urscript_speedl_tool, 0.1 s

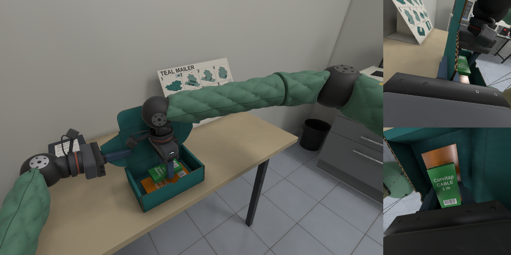R -92 442 445, 0 100 0, -55 0 84, 50. L -211 377 456, 83 17 54, 55 0 -84, 3. Base. Camera 504, -1 54 84, 100 2 0

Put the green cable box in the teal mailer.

speedl(in_tool([0.002, 0.001, 0.070, -0.02, 0.03, 0.00]), a=5) # right
rq_move(161) # right
speedl(in_tool([0.000, 0.000, 0.000, 0.00, 0.00, 0.00]), a=5) # left
rq_move(255) # left
set_base([0.000, 0.000, 0.00])
